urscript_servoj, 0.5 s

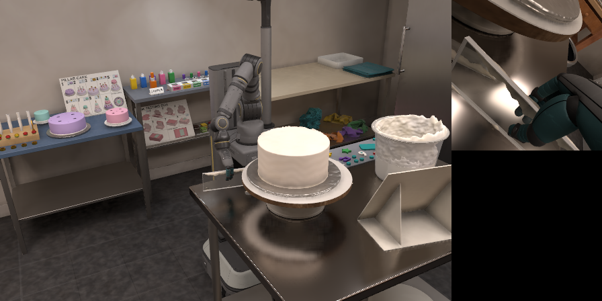R joints 13 19 -39 118 55 34 -78, 369 -267 57, -15 4 -99, 96 -23 -15, 11, tips 13 24 105, 18 47 105, 3 48 105. Torso joints 564. Base. Camera 1791 -907 895, -83 37 -42, 42 90 -4
servoj([0.2264, 0.3321, -0.6762, 2.0645, 0.9521, 0.5972, -1.3541])
rq_move(220)
set_thumb([0.013, 0.024, 0.105])
set_index([0.018, 0.047, 0.105])
set_middle([0.003, 0.048, 0.105])
set_torso([0.564])
set_base([0.000, 0.000, 0.0000])

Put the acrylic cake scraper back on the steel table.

rq_move(255)
set_thumb([0.014, 0.043, 0.102])
set_index([0.017, 0.047, 0.105])
set_middle([0.004, 0.047, 0.105])
